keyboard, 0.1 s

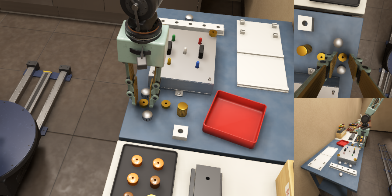R -2 749 679, 0 100 0, -98 0 18, 38. Camera 782, 1 74 67, 100 -1 0

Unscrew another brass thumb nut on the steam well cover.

> d1 r12 w5 e5
